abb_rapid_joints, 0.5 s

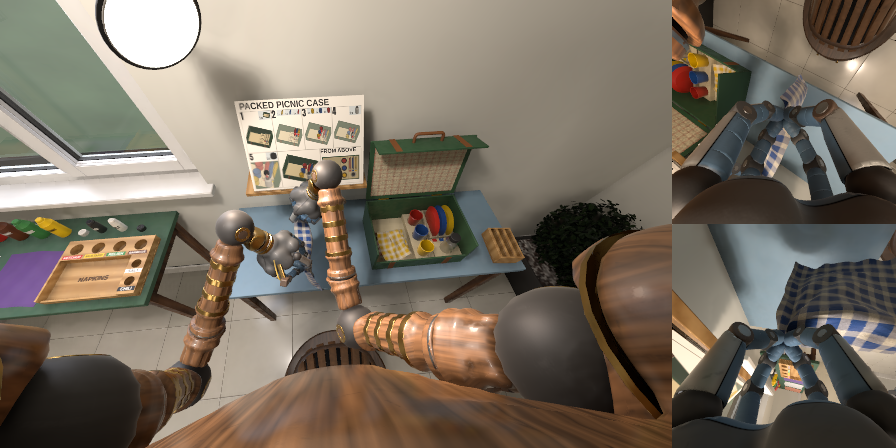R joints -67 22 52 115 0 -111 -120, 603 63 312, 23 36 -90, -71 70 11, 5, tips 0 -13 175, 11 1 173, 2 11 173, -8 -2 172. L joints -89 -18 70 140 45 -115 22, 398 66 313, -1 -43 -90, -90 40 -18, 2, tips 0 11 174, 11 -1 175, 2 -11 174, -9 1 173. Torso joints 555. Base. Camera 104 -7 1006, 53 -7 -84, -13 -99 0
T_ROB_R: MoveAbsJ [-66.7,22.3,51.8,115.4,0.0,-110.6,-119.8], vmax, fine, tool0;
T_ROB_R: g_MoveTo 4.7;
T_ROB_R: Set_thumb [0.0,-13.0,174.7];
T_ROB_R: Set_index [11.3,1.5,173.4];
T_ROB_R: Set_middle [2.2,11.3,172.7];
T_ROB_R: Set_ring [-8.3,-2.3,171.7];
T_ROB_L: MoveAbsJ [-89.2,-17.8,70.2,140.5,45.4,-115.1,22.5], vmax, fine, tool0;
T_ROB_L: g_MoveTo 2.2;
T_ROB_L: Set_thumb [0.0,11.1,174.4];
T_ROB_L: Set_index [11.5,-0.9,175.1];
T_ROB_L: Set_middle [2.1,-10.6,174.0];
T_ROB_L: Set_ring [-8.6,1.2,173.1];
Set_torso [554.8];
Set_base [0.0,0.0,0.0];

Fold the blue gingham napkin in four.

T_ROB_R: MoveAbsJ [-66.5,21.5,52.2,115.1,1.4,-109.9,-120.2], vmax, fine, tool0;
T_ROB_R: g_MoveTo 0.0;
T_ROB_R: Set_thumb [0.0,8.6,159.5];
T_ROB_R: Set_index [-19.1,0.3,149.1];
T_ROB_R: Set_middle [0.2,-17.7,150.3];
T_ROB_R: Set_ring [18.3,-0.5,150.5];
T_ROB_L: MoveAbsJ [-88.4,-18.6,68.4,139.9,45.0,-113.6,22.5], vmax, fine, tool0;
T_ROB_L: g_MoveTo 0.0;
T_ROB_L: Set_thumb [0.0,-10.4,158.5];
T_ROB_L: Set_index [-22.6,0.0,146.9];
T_ROB_L: Set_middle [0.0,21.1,148.1];
T_ROB_L: Set_ring [22.1,-0.2,148.2];
Set_base [-0.1,0.1,0.0];
